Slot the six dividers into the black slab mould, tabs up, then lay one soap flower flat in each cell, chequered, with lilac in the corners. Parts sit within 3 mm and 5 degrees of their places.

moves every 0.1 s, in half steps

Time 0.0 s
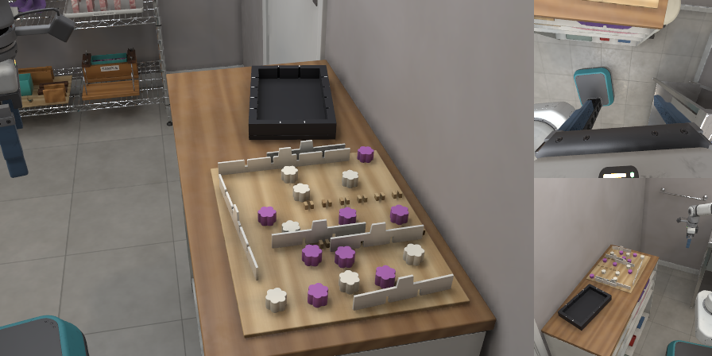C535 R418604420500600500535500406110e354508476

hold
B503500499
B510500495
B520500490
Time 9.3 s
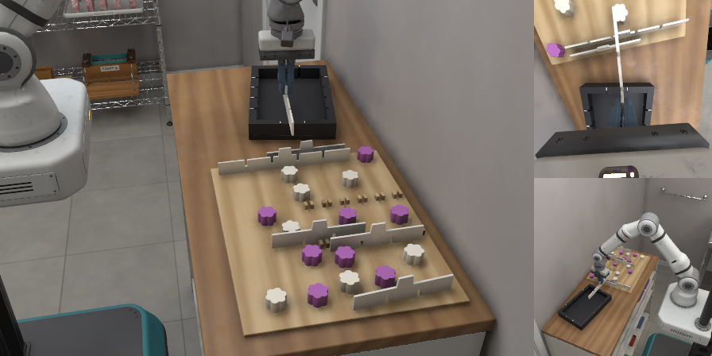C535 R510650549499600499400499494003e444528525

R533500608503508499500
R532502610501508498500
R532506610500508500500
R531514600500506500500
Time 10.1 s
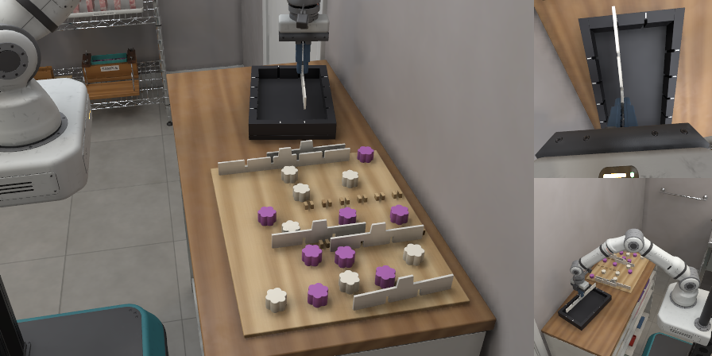C535 R521655582500600500400500501003e453545544

R500506500
hold
hold
hold
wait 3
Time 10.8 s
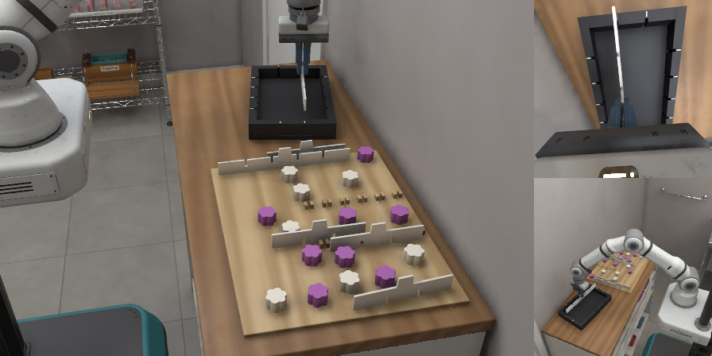C535 R521656582500600500400500501003e453545544

R500506500
R500512500
R498520499
R498522499
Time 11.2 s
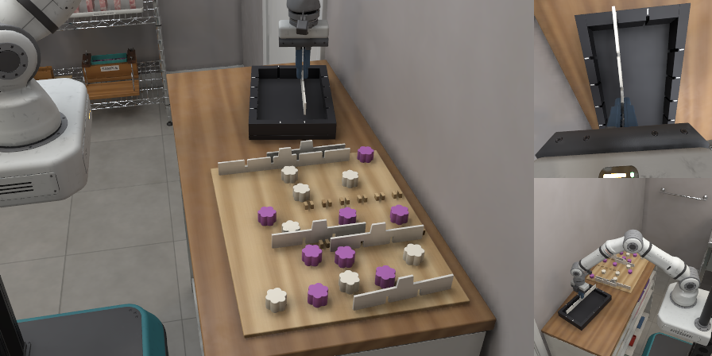C535 R520659582500600500400500501003e454546545

R498522499
R500518500
R498510499
R499504497
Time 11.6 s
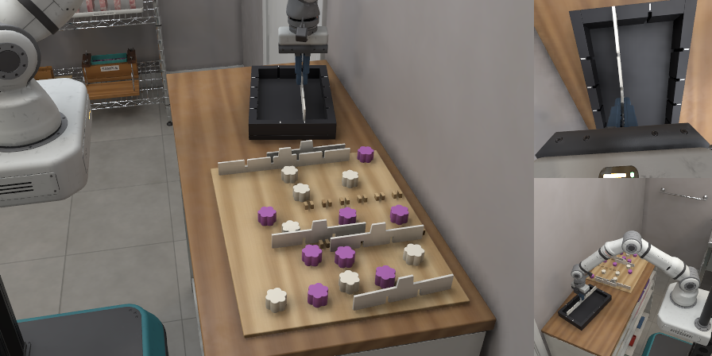C535 R520662582500600500400500501003e455548545

R501500498
R504500500
hold
R501500503
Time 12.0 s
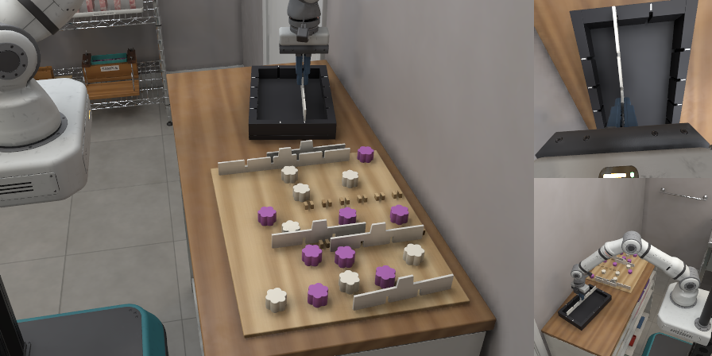C535 R521662582500600500400500501003e455548545

R498500503
R496502502
hold
R499502497
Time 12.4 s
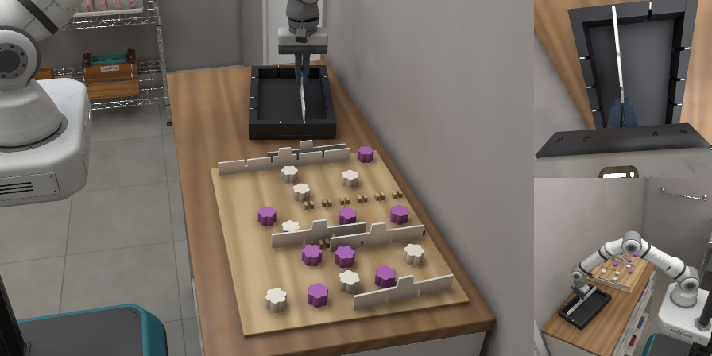C535 R520663582500600500400500501003e455548546

R501508498
R501514498
R500518500
R500518500
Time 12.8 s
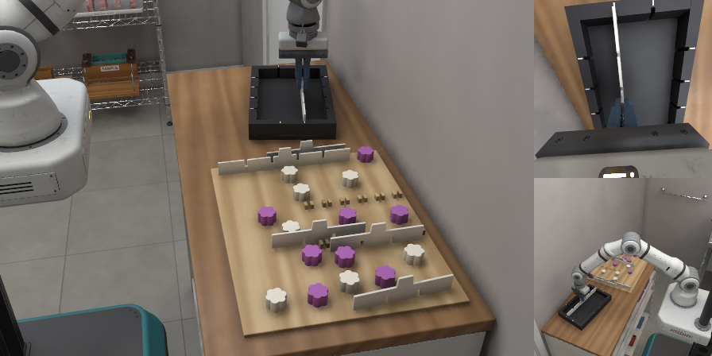C535 R520666582500600500400500501003e456550546

R500518500
R500516500
R500512500
R498506499
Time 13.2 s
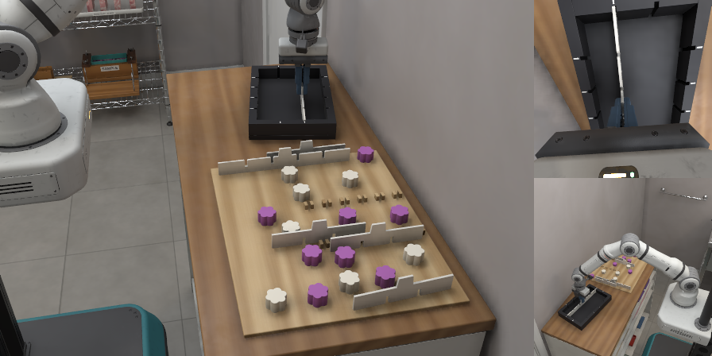C535 R521669582500600500400500501003e457552547

R500502500
hold
R500500500
hold
R498500499500500500519
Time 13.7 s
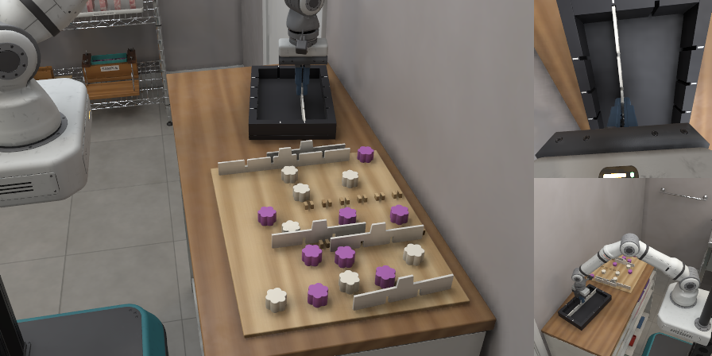C535 R520669582500600500400500501003e457552547

hold
hold
hold
R500498500
R500496500
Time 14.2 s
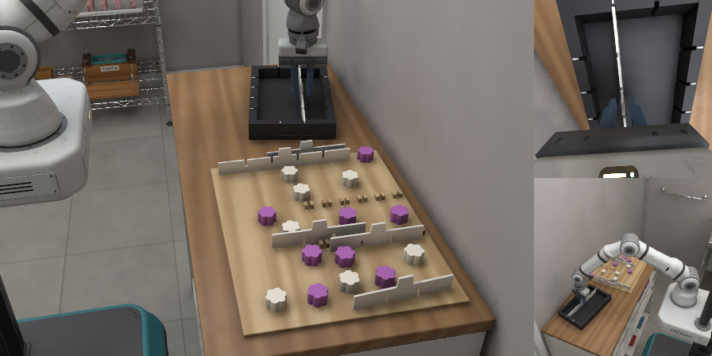C535 R520669582500600500400500501022e457552547

R500490500
R500476500500498500500
R499462497500494500500
R497452485500482500500
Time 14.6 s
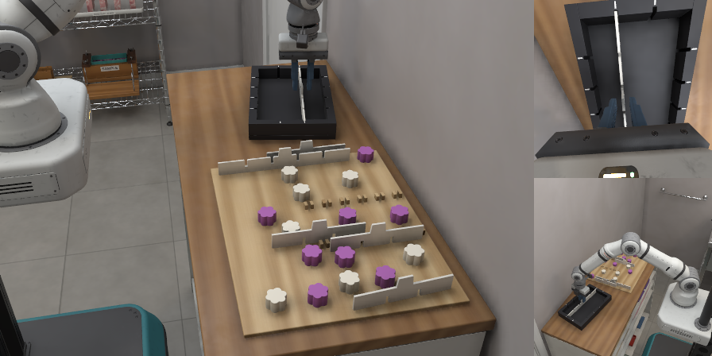C535 R520665582500600500400500499022e456549546

R493454471500472500500
R493464459500466500500
R492478454500462500500
R493488452500462500500
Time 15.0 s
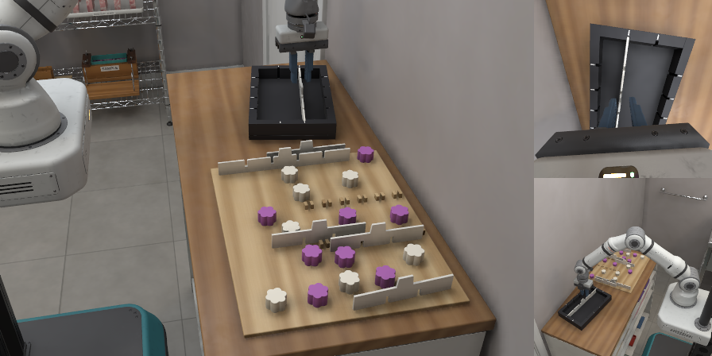C535 R519657575500600500403500476022e453542541

R493492452500462500500
R491496451500462500500
R491498451500462500500
R492500449499462502500
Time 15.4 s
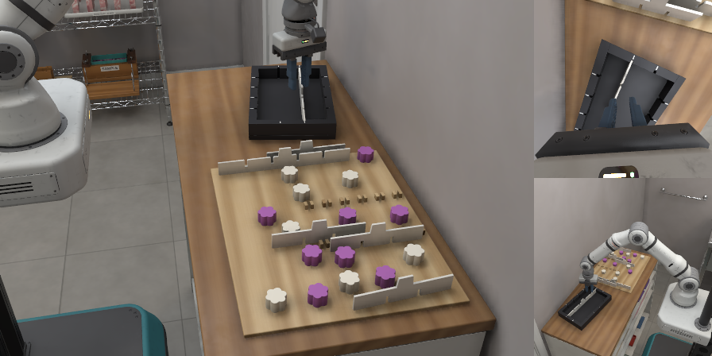C535 R517656565500600501413501451022e451538535

R492498449499462502500
R492500449500462500500
R491500451500462500500
R491498451500462500500
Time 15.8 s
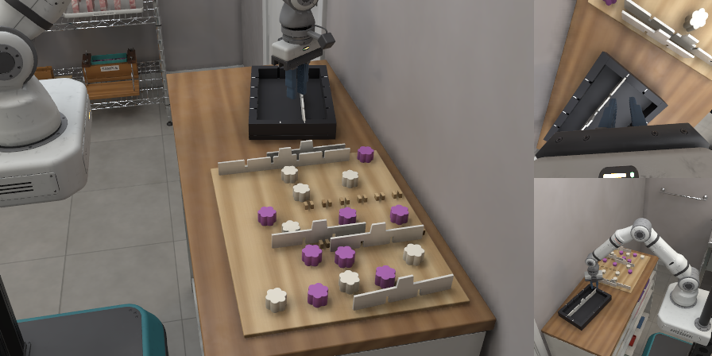C535 R515656554500600501430500429022e450535530

R491500451500462500500
R492500449500462500500
R492498449498462499500
R492498449498462499500
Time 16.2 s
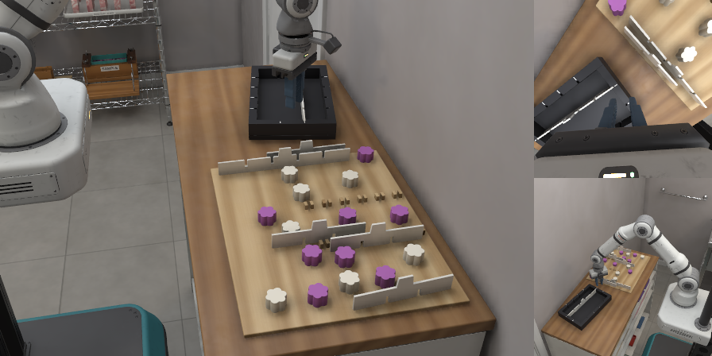C535 R514656544500600501452500413022e449532525

R489500450500462500500
R491500451500462500500
R491500451500462500500
R491502451500462500500
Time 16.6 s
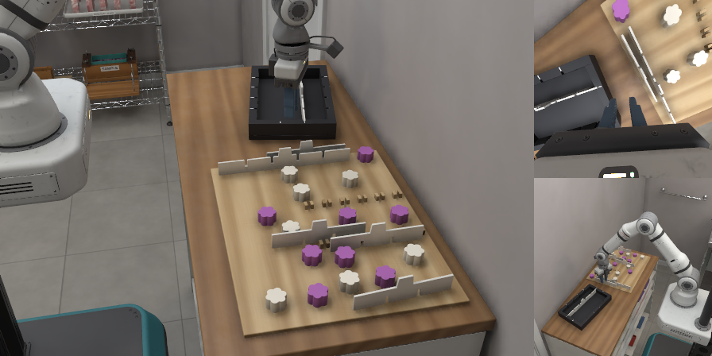C535 R512656534500600501477501403022e448530519

R492502449500462500500
R493502448500462500500
R491504447498462499500
R490510444498468499500
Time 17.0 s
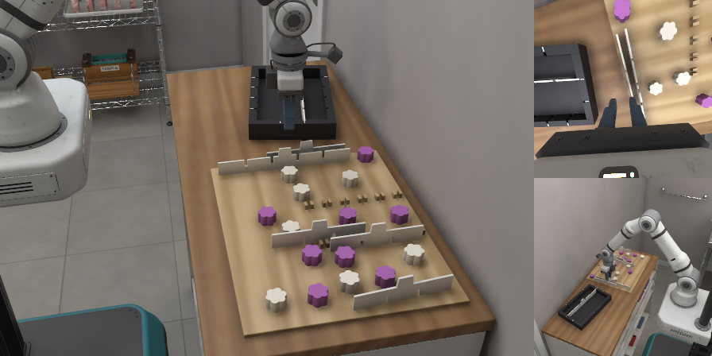C535 R510657523500600501505501400022e448529514

R489514446499474502500
R494514462499484502500
R497512480
hold
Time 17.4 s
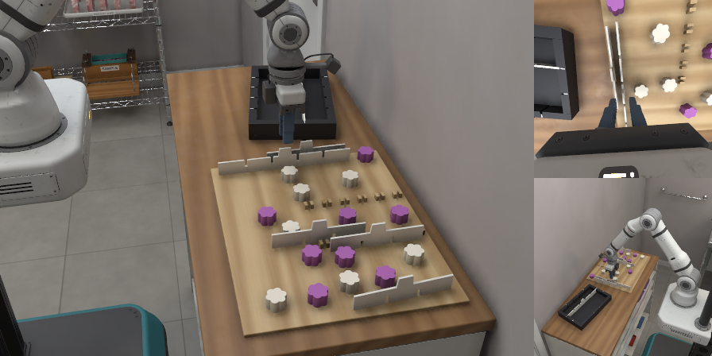C535 R509660515500600500517500402022e449529510

R498502499
hold
hold
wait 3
R500504500
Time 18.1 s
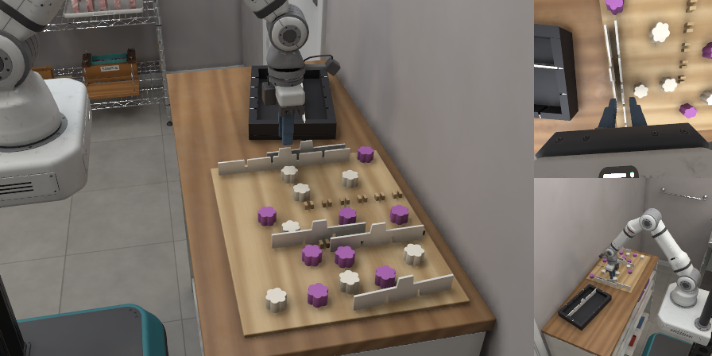C535 R508660515500600500517500401022e449530510

R500510500
R498520499
R497530501
R497532501
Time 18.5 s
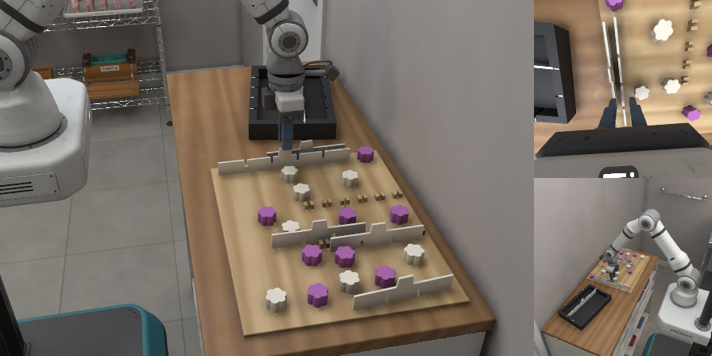C535 R508663515500600500517500401022e451532510

R500528500
R500520500
R500512500
hold
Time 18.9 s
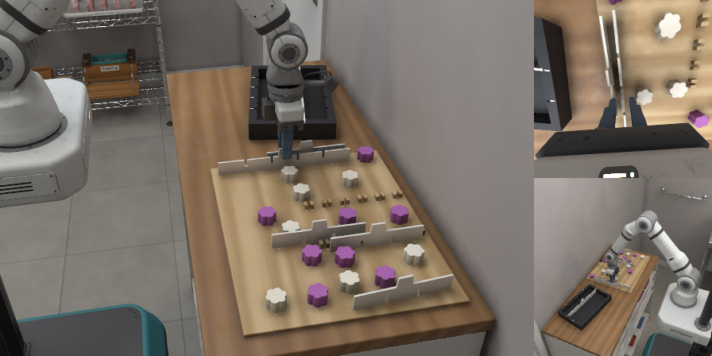C535 R508668515500600500517500401022e454534511

R500500500
hold
hold
R500500500500500500478
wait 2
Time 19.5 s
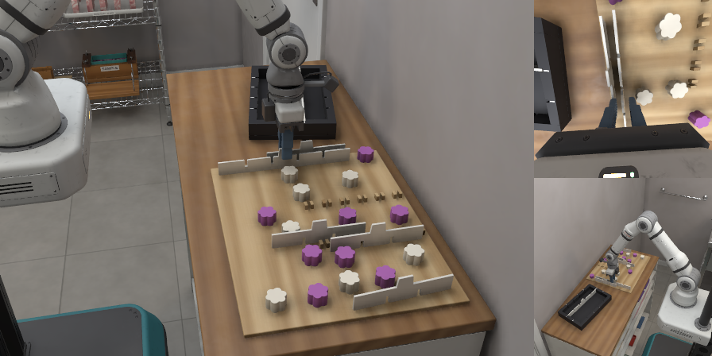C535 R508669515500600500517500401017e454534511

hold
hold
hold
R500498500
R500494500
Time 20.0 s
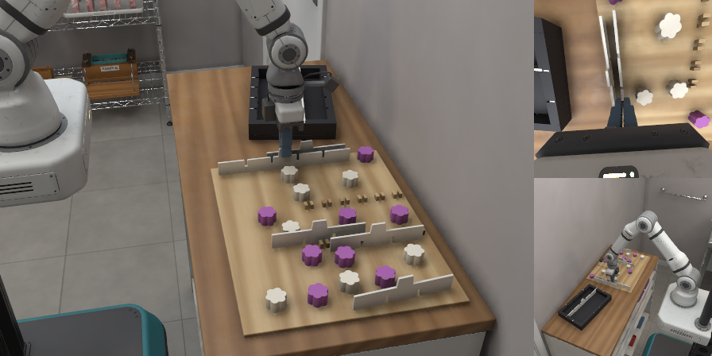C535 R508669515500600500517500401003e454534511

R500484500
R498470499
R498454499500498500500
R498438499500496500500
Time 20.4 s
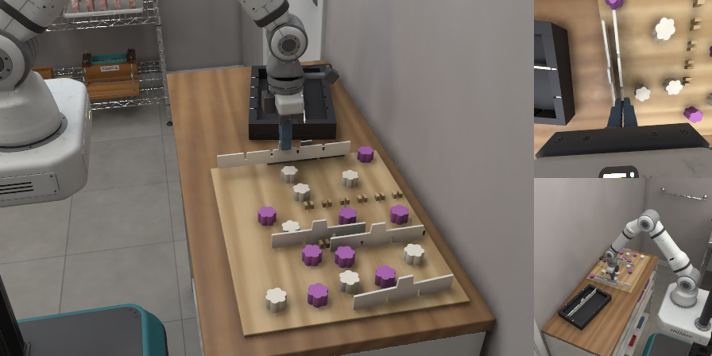C535 R508663515500600500518500402003e451531510

R499432511500490500500
R499434527500478500500
R499448546500468500500
R500468557500464500500
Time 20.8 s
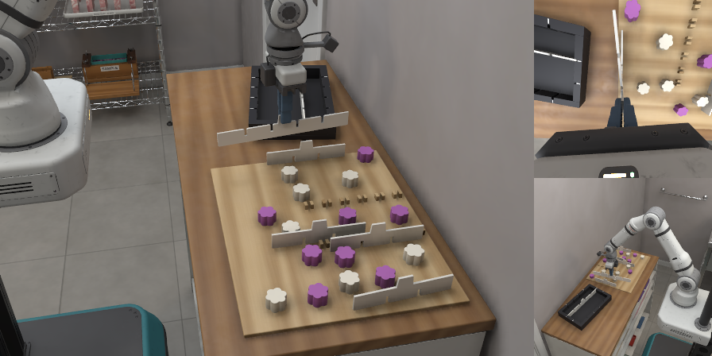C535 R508650520500600500531500405003e443525512

R499484564500462500500
R499494566500460500500
R498496568502460501500
R497500567502460501500
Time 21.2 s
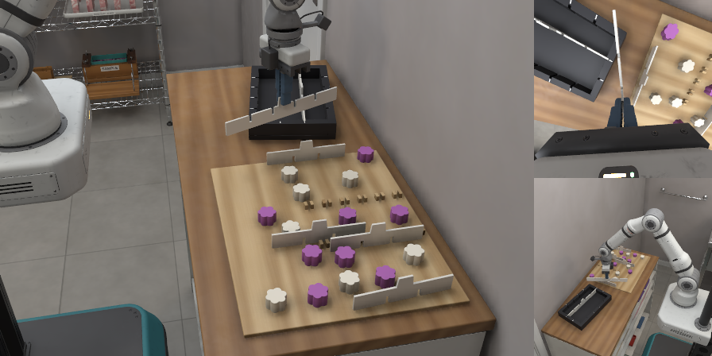C535 R508648533500600500557500418003e442525518

R498500565500460500500
R498500565500460500500
R498498568500460500500
R498498568503462499500
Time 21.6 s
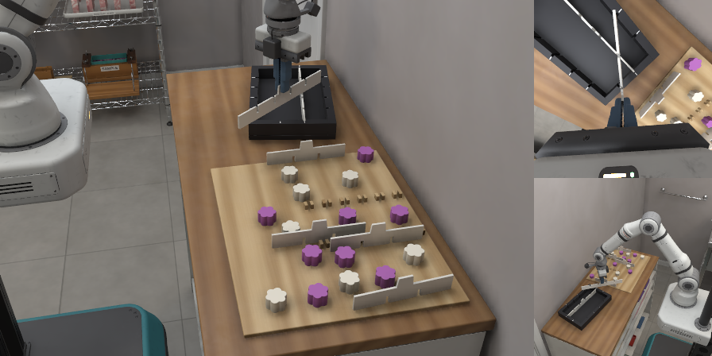C535 R508648547500600500578500437003e442527525

R497500567503462499500
R498500565500460500500
R499502566500460500500
R499502566500460500500
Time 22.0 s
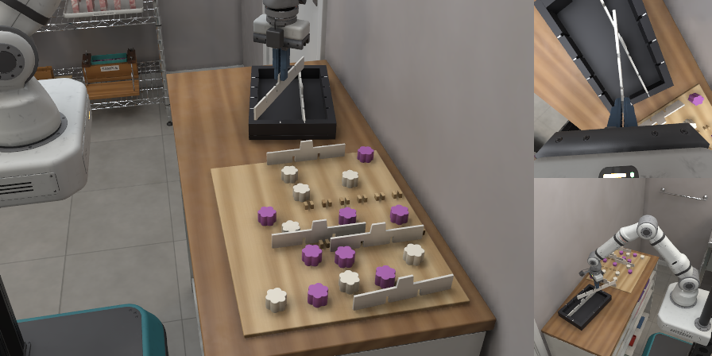C535 R507648561500600500592500462003e443529532

R498504565502460501500
R497506567500460500500
R498512568501464498500
R499520566501470498500
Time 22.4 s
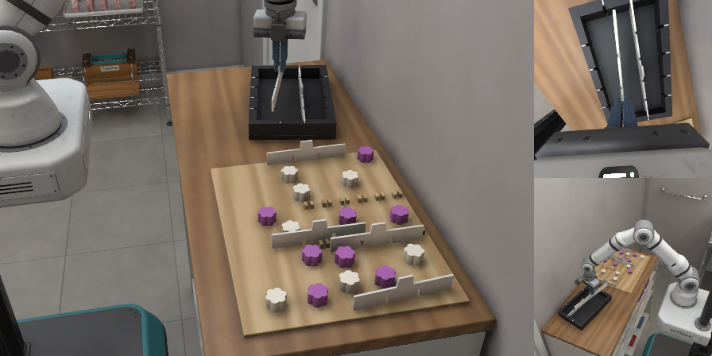C535 R507650575500600500599500489003e444533539

R498522552502480501500
R499520530
R499514511500498500500
hold
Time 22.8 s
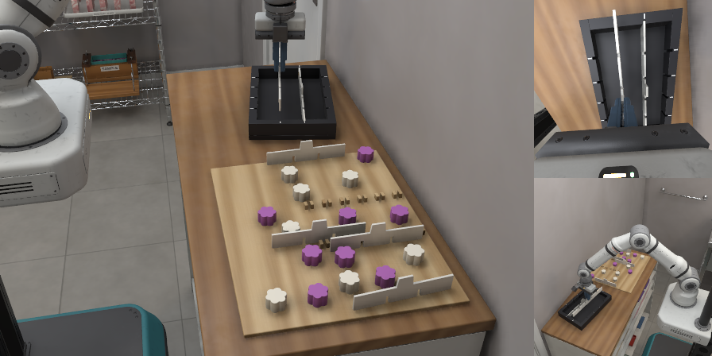C535 R507653582499600500600501498003e445537544

hold
hold
hold
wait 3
R500506500500498500500
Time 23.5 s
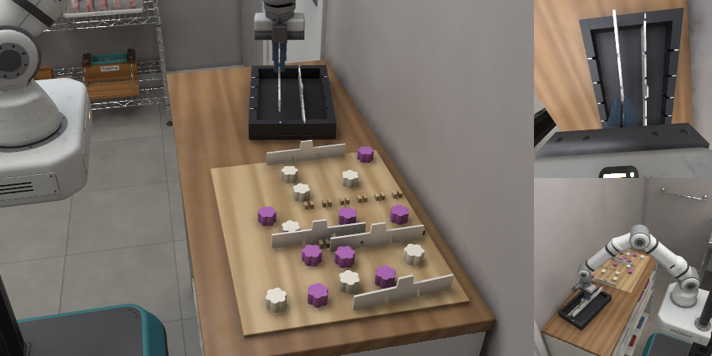C535 R507654582500600500600500498003e445537544

R502514501498498499500
R502520501
R500522500
R498520499
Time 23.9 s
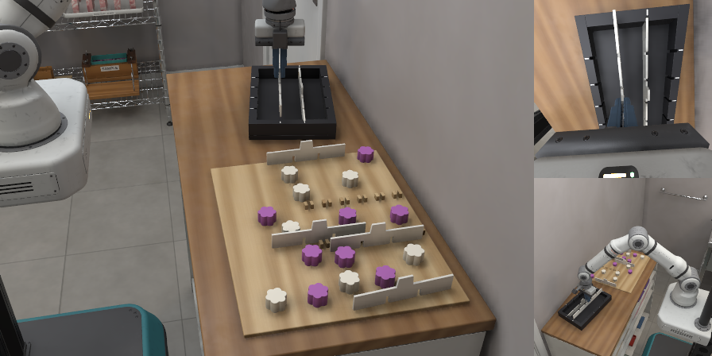C535 R507658582500600499600500499003e447539545

R500518500
R502512501
R503506502
R499500502
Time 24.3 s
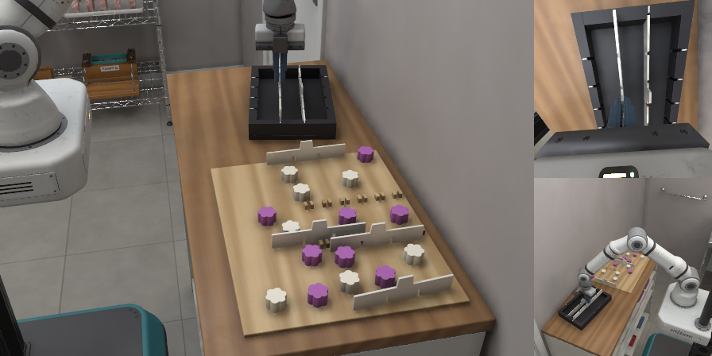C535 R507660583500600499600500499003e448540546

R497500501
R497500498
R498500496
R502500497
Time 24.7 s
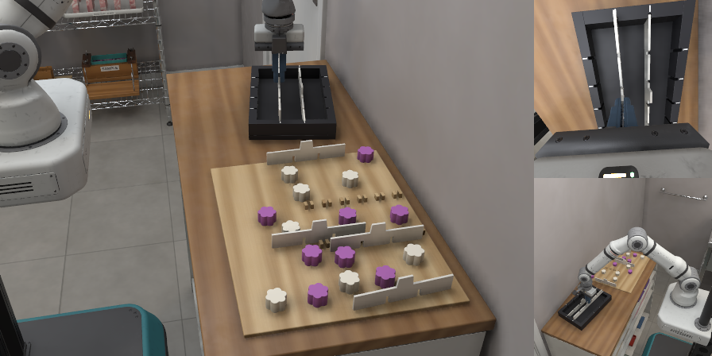C535 R507660582500600499600500499003e447540546

R504500498
R503502499
R499504502
R499508502
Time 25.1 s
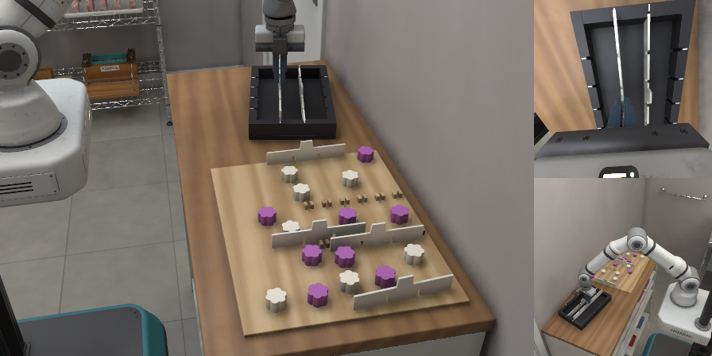C535 R507661582500600499600500499003e448541546

R499514502
R500518500
R500518500
R500518500
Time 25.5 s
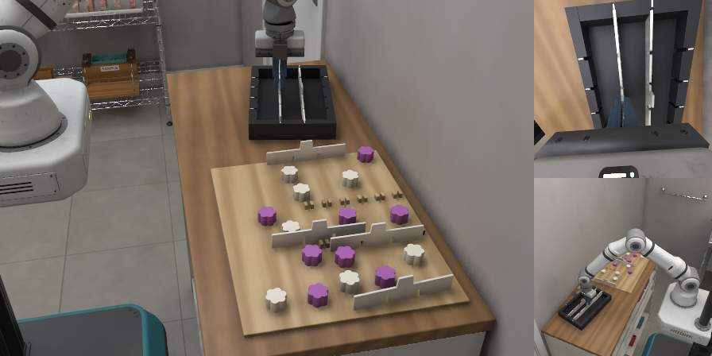C535 R507664583500600499600500499003e449542547

R500516500
R500512500
R500506500
hold
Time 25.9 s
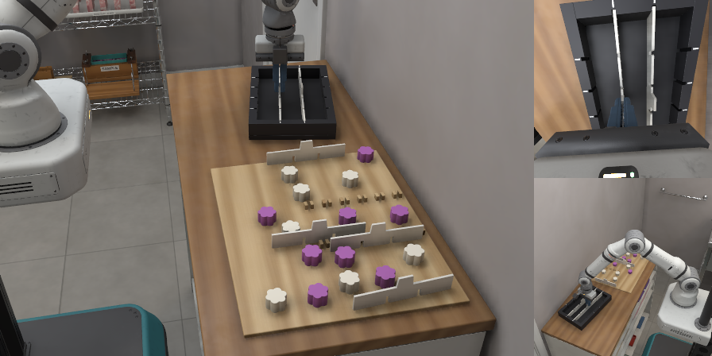C535 R507667583500600499600500499003e450544547

hold
R499500497500500500519
hold
R500500500
hold
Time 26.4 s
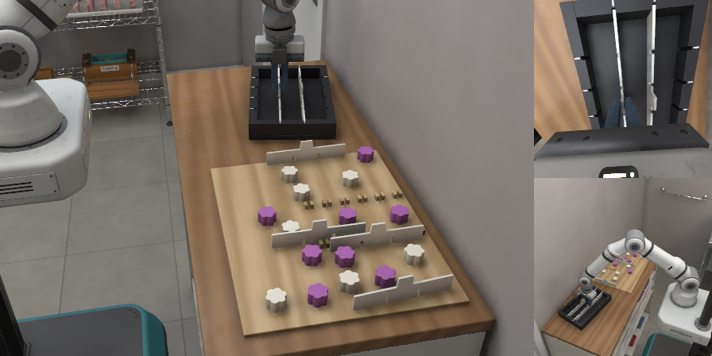C535 R507667582500600500600500499013e450544547

hold
hold
hold
R500496500
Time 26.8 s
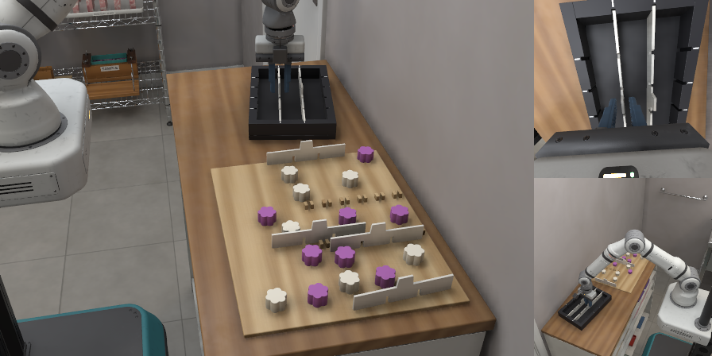C535 R507667582500600499600500499022e450544547

R500490500
R498476499
R500464496500504500500
R504458481500516500500
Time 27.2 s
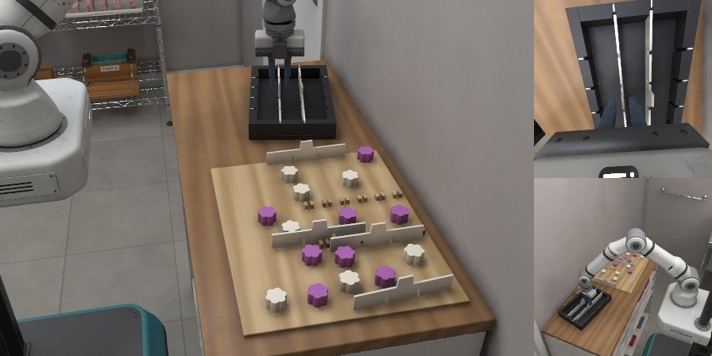C535 R507663582500600499600500498022e449541546

R507460463500526500500
R510470450500534500500
R511482444500538500500
R512494442500540500500
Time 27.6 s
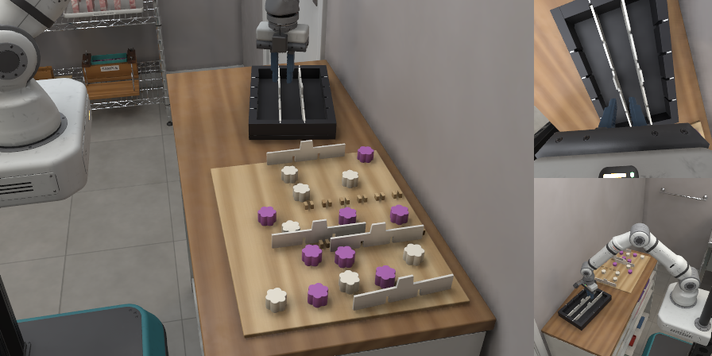C535 R509657573500600500597500476022e447537540

R513496441500540500500
R511498440500540500500
R513498441500540500500
R513500441500540500500
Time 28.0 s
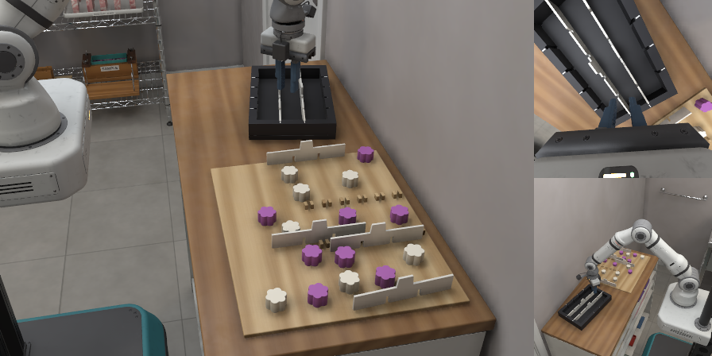C535 R511656561500600500586500449022e448535533

R513500441500540500500
R513500441500540500500
R513500441500538500500
R513500441500538500500
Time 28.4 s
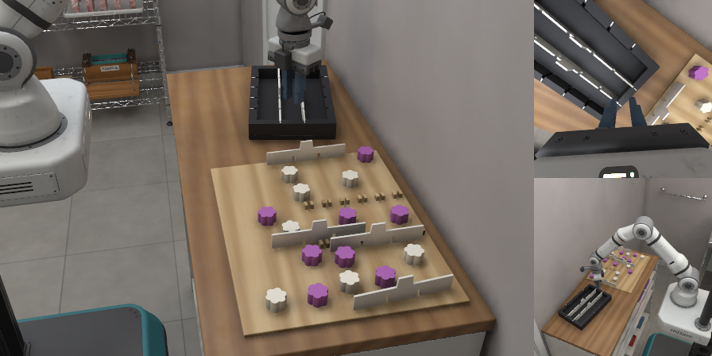C535 R514656548500600500568500427022e450534527

R510500441500540500500
R510500441500540500500
R513502441498540499500
R514506439498540499500
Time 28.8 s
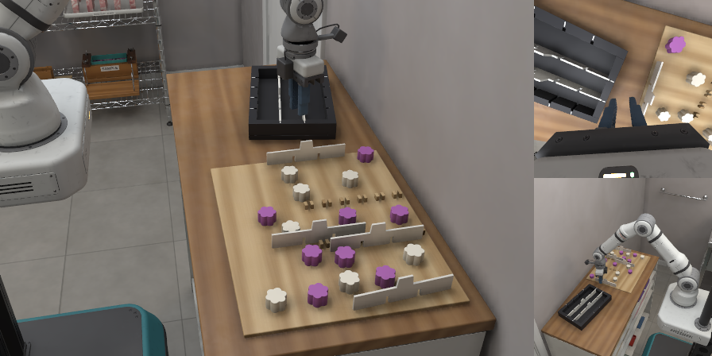C535 R516656536500600500544500410022e451533521

R513510441500538500500
R511514440500534500500
R512520442500526500500
R508520461499516502500
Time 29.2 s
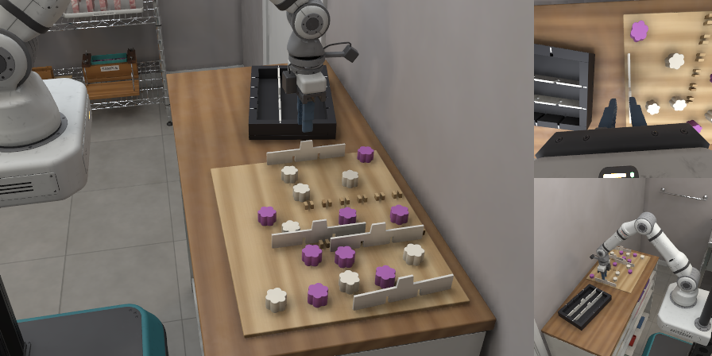C535 R519659524500600500521500402022e454534515

R504516481
R501510494
hold
hold
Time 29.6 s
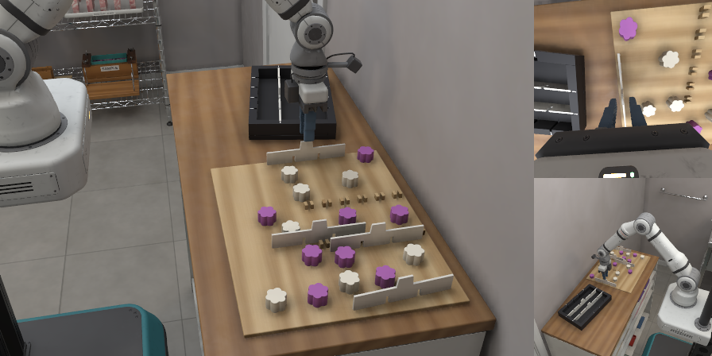C535 R519662521499600500518500402022e456536514

hold
R499498502
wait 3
R500508500
R500518500
